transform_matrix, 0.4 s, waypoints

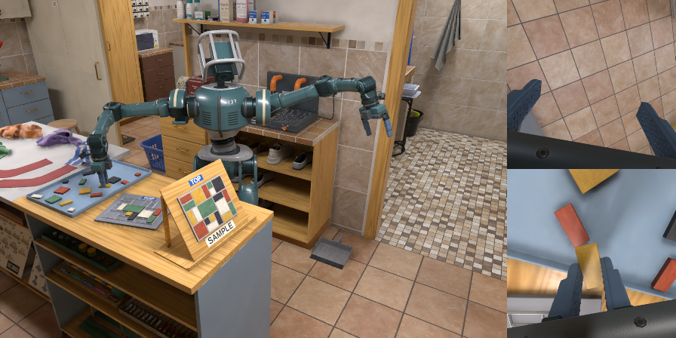R 396 -510 922, -1 0 -100, -100 -3 1, 23. L 417 693 1183, 13 34 -93, 85 45 28, 110. Base. Camera 1945 214 1756, -90 -2 -44, -3 100 0
right matrix: 0.032 -0.999 -0.005 0.396 -0.999 -0.032 0.000 -0.510 0.000 0.005 -1.000 0.922; gripper: 0.023
left matrix: -0.517 0.846 0.129 0.417 0.824 0.451 0.342 0.693 0.231 0.283 -0.931 1.183; gripper: 0.110
base: 0.000 0.000 0.000

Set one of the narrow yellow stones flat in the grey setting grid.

right matrix: 0.470 -0.882 -0.003 0.448 -0.882 -0.470 0.003 -0.473 -0.004 0.002 -1.000 0.923; gripper: 0.018
